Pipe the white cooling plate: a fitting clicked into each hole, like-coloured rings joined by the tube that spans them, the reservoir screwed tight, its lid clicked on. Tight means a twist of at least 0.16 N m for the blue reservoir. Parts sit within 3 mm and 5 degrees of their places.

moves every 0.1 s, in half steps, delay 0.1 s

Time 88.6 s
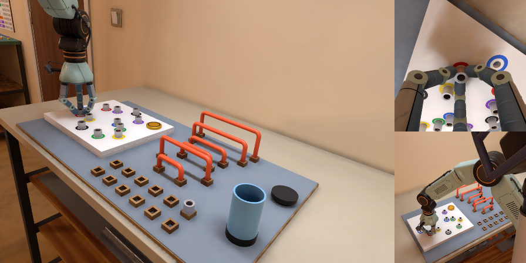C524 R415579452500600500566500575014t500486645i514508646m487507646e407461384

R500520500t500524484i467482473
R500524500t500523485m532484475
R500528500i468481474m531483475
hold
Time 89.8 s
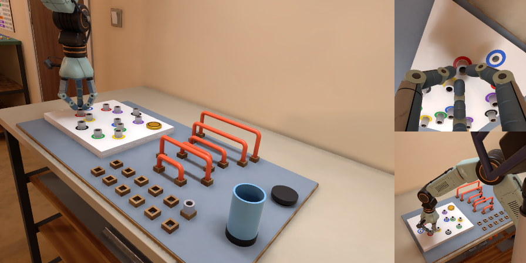C524 R418572448500600501566500575019t500483644i516509645m485507644e408456377

R565478424i507504501m492506502
R568484421t500496501
R569488420t500498501
R569492420
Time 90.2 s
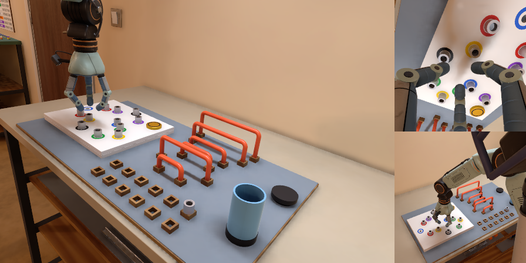C524 R432567431500600501566500575039t500473646i524514646m476513646e412449365

R568494421
R566496420t500499500
R569496420
R569498420
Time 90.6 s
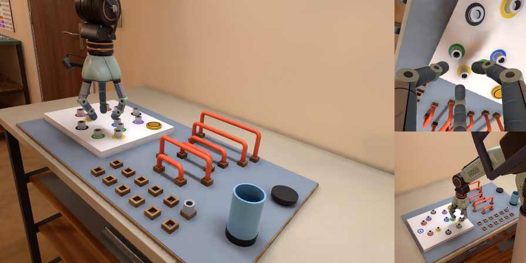C524 R447566414499600501566500575040t500471647i524514646m476514646e415445356

R568500421497500497500
R568500421
R569500420
R568502421
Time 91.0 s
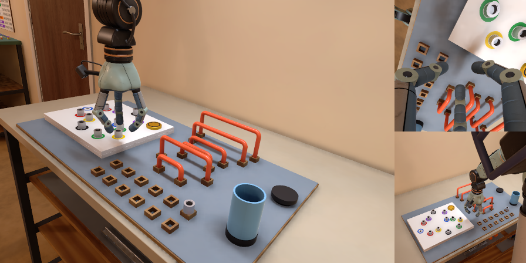C524 R462566396500600501566499575041t500471646i524514646m476514646e418443349

R568504421
R568504421
R569506420
R569508420
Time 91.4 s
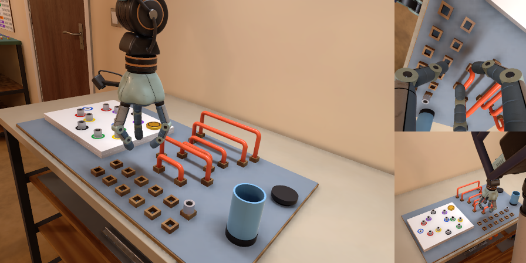C524 R477566379500600501566499575041t500471646i524514646m476514646e424444345

R569508420
R568512421
R568516424
R557518435
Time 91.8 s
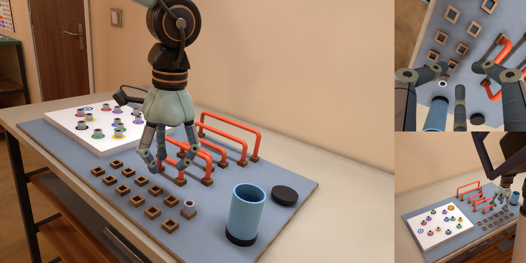C524 R492569361500600501566499575041t500471646i524514646m476514646e432447341

R544520448
R528522468
R512520487
R504512496
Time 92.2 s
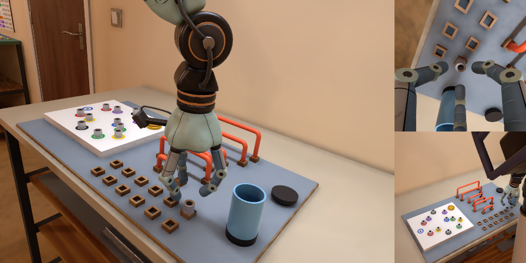C524 R501573351500600501566499575041t500471646i524514646m476514646e439450340

hold
hold
hold
R500518503t500512500i490494500m510495500
